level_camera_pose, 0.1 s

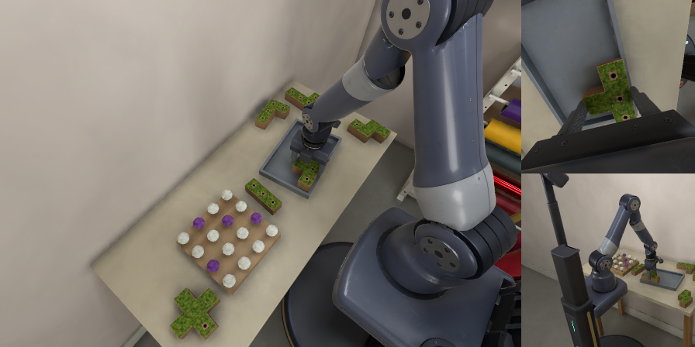R 139 713 457, 0 100 -1, 85 0 -52, 78. Base. Camera 770, -1 86 52, 100 1 0
R535678364500600499585500448078 B500500500

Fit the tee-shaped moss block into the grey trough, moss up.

R535680364500600499585499448068
